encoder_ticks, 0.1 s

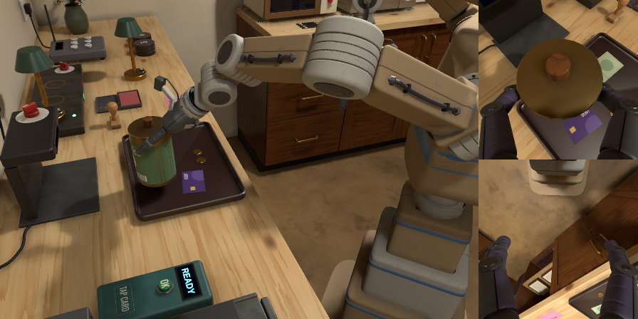R joints 131 -11 -89 88 -84 38 102, 284 14 172, 0 0 -100, 0 100 0, 126, tips 0 -74 146, 0 74 147. L joints -49 143 36 86 -33 -3 -127, 630 388 149, 71 4 -70, 5 -100 0, 77, tips 0 49 146, 0 -44 147. Torso joints 472. Camera 131 963 622, 36 -73 -58, -90 -44 0
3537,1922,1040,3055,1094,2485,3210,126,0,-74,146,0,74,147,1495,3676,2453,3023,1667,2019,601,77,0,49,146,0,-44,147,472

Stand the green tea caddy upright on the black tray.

3537,1921,1041,3054,1094,2486,3211,126,0,-74,146,0,74,147,1462,3698,2459,3002,1693,2010,605,62,0,16,141,0,3,132,472
